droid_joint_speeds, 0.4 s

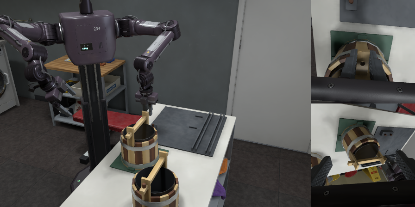R joints 117 41 -128 81 -57 55 73, 538 -186 1216, -19 54 -82, -86 32 40, 110. L joints 95 37 -115 97 -74 3 105, 461 202 1047, -8 8 -99, 69 72 0, 19. Torso joints 924. Base. Camera 1727 -248 1778, -83 32 -45, 37 93 -1

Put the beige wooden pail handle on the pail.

[0.00, 0.00, 0.00, 0.00, 0.00, 0.00, 0.00, 0.00, 0.00, -0.01, 0.01, -0.01, 0.00, 0.00, 0.00, 1.00, 0.000, 0.000, 0.000, 0.000]
